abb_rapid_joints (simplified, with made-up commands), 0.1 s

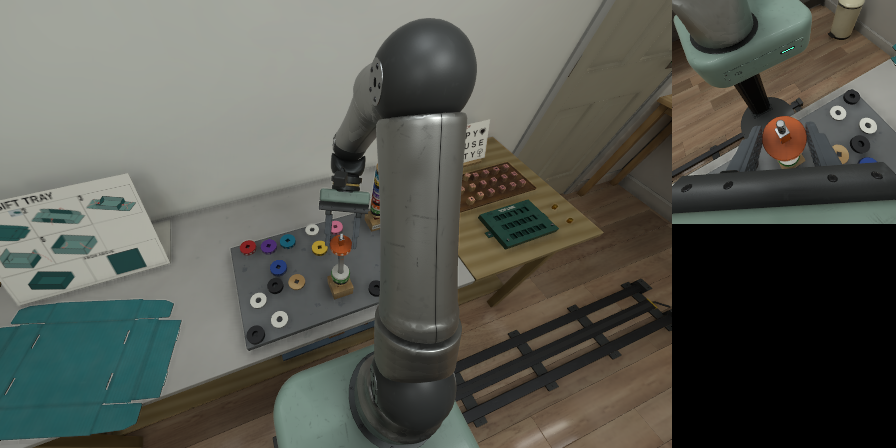R joints 14 28 5 114 10 81 12, 357 -11 263, -63 31 -71, 44 90 0, 50. Torso joints 583. Base. Head -19 52. Camera 4 125 818, 58 -20 -79, -33 -94 0
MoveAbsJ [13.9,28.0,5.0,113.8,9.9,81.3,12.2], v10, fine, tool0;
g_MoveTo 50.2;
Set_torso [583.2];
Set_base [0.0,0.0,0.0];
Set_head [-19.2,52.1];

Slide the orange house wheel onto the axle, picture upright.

MoveAbsJ [13.8,32.2,4.7,114.5,9.7,76.2,11.4], v300, fine, tool0;
g_MoveTo 40.4;
Set_base [0.0,-0.1,0.0];
Set_head [-19.4,52.0];
